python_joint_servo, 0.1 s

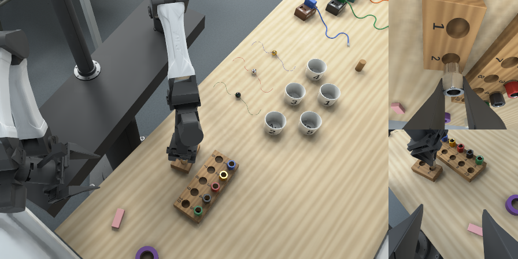R joints -53 -28 144 70 41 93, 263 -307 986, 56 51 -65, 57 -81 -15, 75. L joints 49 47 75 34 82 -16, 389 -96 824, 17 -40 -90, 92 39 0, 23. Camera 634 -489 1778, -24 44 -86, 87 50 1
right.servo_j([-0.924, -0.482, 2.521, 1.214, 0.712, 1.615])
right.gripper.move(0.075)
left.servo_j([0.857, 0.817, 1.303, 0.598, 1.437, -0.287])
left.gripper.move(0.023)

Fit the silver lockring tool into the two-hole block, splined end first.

left.servo_j([0.857, 0.820, 1.301, 0.609, 1.439, -0.285])
left.gripper.move(0.013)
